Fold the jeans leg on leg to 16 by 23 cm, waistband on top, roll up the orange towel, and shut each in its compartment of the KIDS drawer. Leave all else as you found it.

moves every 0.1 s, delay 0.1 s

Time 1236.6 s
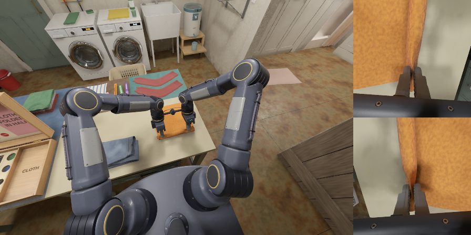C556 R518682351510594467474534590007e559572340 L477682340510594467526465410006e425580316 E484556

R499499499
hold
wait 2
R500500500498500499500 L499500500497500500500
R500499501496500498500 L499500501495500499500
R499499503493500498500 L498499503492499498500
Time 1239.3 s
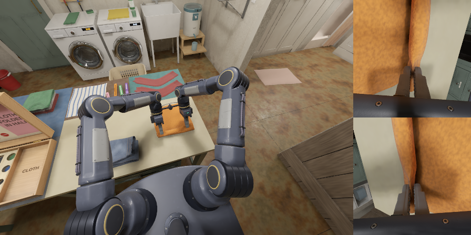C556 R516684357515584448477554581007e552584347 L475684345515584448524446419006e426594322 E484556

R500499500516500505500 L500499500516500505500
R499498500515500504500 L500499500516500504500
R499498500512500503500 L500498500513500503500
R500499500509500503500 L499499500509500502500
R500500499505500502500 L499499500505500502500
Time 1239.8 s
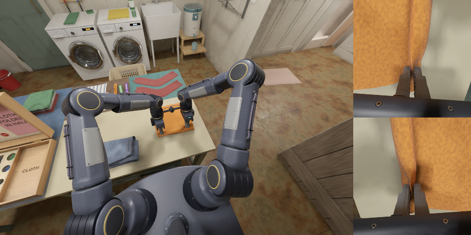C556 R516683358509596472473529592007e557573341 L475683346508596473527472408006e426580317 E484556

hold
hold
R500499500
R500499500501500500525 L500500499500500500526
R499499502505500501500 L499500502504500501500
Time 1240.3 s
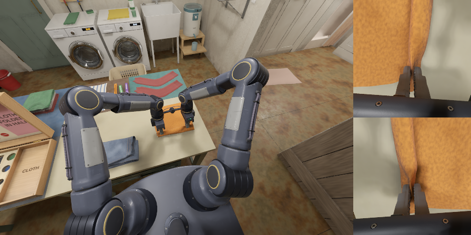C556 R516683358507597476473525593007e557571339 L475683346507597477527476407006e427578316 E484556

R497498505510500502500 L498500505509500503500
R497498507512500503500 L497499506511500503500
R497499506511499503500 L497499505510501503500
R498499504507499502500 L498499504507500502500
L499499501503500501500
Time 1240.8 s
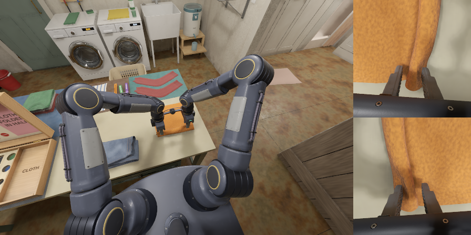C556 R515683361503600493472508596032e557567337 L474683349502600492527491404032e429574314 E484556

hold
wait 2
R500499500 L500499500
R500499501500501500500 L499499502
R499499503 L499499503
R498499504 L498499504
